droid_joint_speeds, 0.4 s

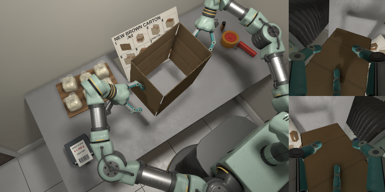R joints 104 30 -92 50 -94 135 11, 554 -182 337, -33 53 -78, -75 35 56, 89, tips 0 -52 147, 45 26 147, -45 26 147. L joints 99 43 -78 72 -96 127 36, 516 212 339, -23 -56 -79, 68 49 -55, 89, tips 0 52 147, 45 -26 146, -45 -26 147. Torso joints 360. Base. Camera 185 416 1252, 32 -24 -92, -60 -80 0

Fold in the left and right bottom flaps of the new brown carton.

[0.00, 0.00, 0.01, 0.01, 0.00, -0.01, 0.01, 0.29, 0.000, 0.000, 0.000, 0.000, 0.000, 0.000, 0.000, 0.000, 0.000, 0.00, 0.01, 0.00, 0.01, 0.00, 0.00, 0.00, 0.29, 0.000, 0.000, 0.000, 0.000, 0.000, 0.000, 0.000, 0.000, 0.000, 0.000, 0.010, -0.043, -0.007]
